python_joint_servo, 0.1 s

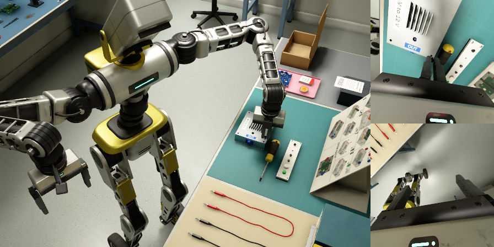R joints 10 111 12 112 118 -102 25, 310 -394 1199, 0 0 -100, 0 -100 0, 110. L joints 85 77 -102 114 82 -75 161, 364 354 929, 0 0 -100, 84 54 0, 8. Torso joints 473. Base. Camera 936 -515 2005, -54 45 -71, 65 76 -2
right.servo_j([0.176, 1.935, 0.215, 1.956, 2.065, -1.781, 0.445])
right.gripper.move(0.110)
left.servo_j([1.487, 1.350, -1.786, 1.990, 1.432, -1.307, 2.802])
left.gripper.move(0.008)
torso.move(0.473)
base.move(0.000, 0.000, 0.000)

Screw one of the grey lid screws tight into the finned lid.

right.servo_j([0.177, 1.935, 0.215, 1.955, 2.065, -1.782, 0.444])
left.servo_j([1.533, 1.346, -1.859, 2.000, 1.422, -1.279, 2.849])
left.gripper.move(0.000)
